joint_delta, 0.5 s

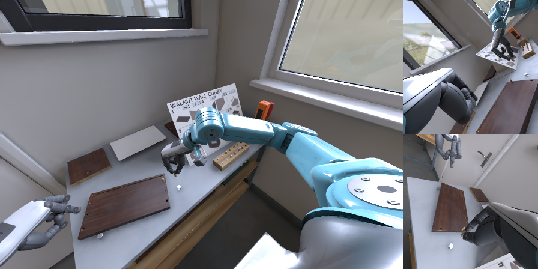R joints 63 52 -53 128 62 -73 28, 453 -137 907, -5 6 -100, 77 64 0, 0, tips 15 41 124, 18 60 127, 6 44 67. L joints 75 72 -84 136 13 -22 62, 466 131 938, 40 -40 -82, -58 58 -57, 0, tips 21 -44 80, 17 -48 125, 6 -43 74. Torso joints 235. Base. Head -35 39. Camera 168 -49 1300, 63 -45 -63, -58 -82 0

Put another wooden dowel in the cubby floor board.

R453419411488375555461500t500503498i500497499m500500500 L500500500500500501500500t501499501i500500500m500500500
